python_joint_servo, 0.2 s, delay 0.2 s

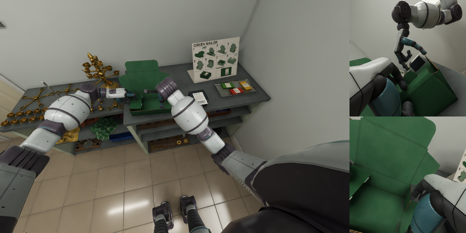R joints 35 12 -27 111 -1 -92 47, 680 -67 99, 5 13 -99, 96 -29 1, 69, tips 22 -3 153, 21 119 154, 9 54 93. L joints 62 36 -54 64 128 -67 -104, 759 136 70, 16 -54 -83, 15 84 -52, 17, tips 23 -32 133, 26 -83 134, 8 -54 93. Torso joints 530. Base. Camera 145 -18 693, 54 -13 -83, -24 -97 0
right.servo_j([0.618, 0.217, -0.476, 1.938, -0.021, -1.599, 0.827])
right.gripper.move(0.069)
right.move_thumb(0.022, -0.003, 0.153)
right.move_index(0.021, 0.119, 0.154)
right.move_middle(0.009, 0.054, 0.093)
left.servo_j([1.085, 0.630, -0.938, 1.122, 2.237, -1.165, -1.811])
left.gripper.move(0.017)
left.move_thumb(0.023, -0.032, 0.133)
left.move_index(0.026, -0.083, 0.134)
left.move_middle(0.008, -0.054, 0.093)
torso.move(0.530)
base.move(0.000, 0.000, 0.000)

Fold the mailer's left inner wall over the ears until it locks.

right.servo_j([0.665, 0.220, -0.468, 1.867, 0.075, -1.644, 0.840])
right.move_thumb(0.022, -0.003, 0.154)
left.servo_j([1.084, 0.625, -0.940, 1.112, 2.236, -1.167, -1.816])
left.gripper.move(0.019)
left.move_thumb(0.024, -0.031, 0.133)
left.move_index(0.025, -0.086, 0.135)
